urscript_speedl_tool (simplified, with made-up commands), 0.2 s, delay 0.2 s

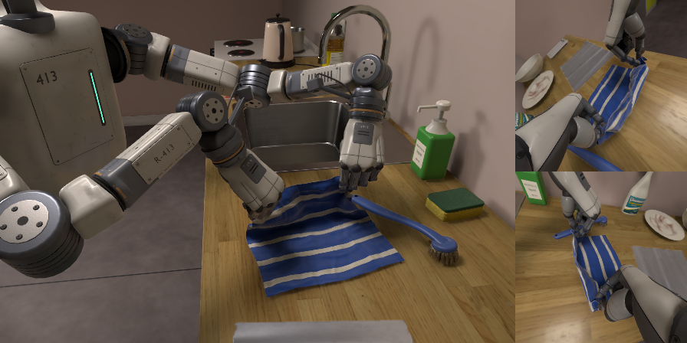R -8 398 541, -10 93 36, 87 26 -42, 0, tips 8 44 121, 17 52 124, 6 45 62, -10 43 56, -22 42 51. L 161 397 600, -4 99 15, 22 -14 97, 0, tips 5 -46 120, 18 -49 124, 7 -45 63, -10 -43 56, -22 -42 51. Camera 484, -1 51 86, 100 3 0

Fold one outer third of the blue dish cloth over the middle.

right: speedl(in_tool([-0.032, 0.025, 0.098, -0.35, -0.32, 0.20]), a=5)
right: rq_move(254)
right: set_thumb([0.000, 0.000, 0.000])
right: set_index([0.000, 0.000, 0.000])
right: set_middle([0.000, 0.000, 0.000])
right: set_ring([0.000, 0.000, 0.000])
right: set_little([0.000, 0.000, 0.000])
left: speedl(in_tool([-0.013, -0.026, 0.103, 0.14, -0.04, -0.22]), a=5)
left: rq_move(255)
left: set_thumb([0.000, 0.000, 0.000])
left: set_index([0.000, 0.000, 0.000])
left: set_middle([0.000, 0.000, 0.000])
left: set_ring([0.000, 0.000, 0.000])
left: set_little([0.000, 0.000, 0.000])
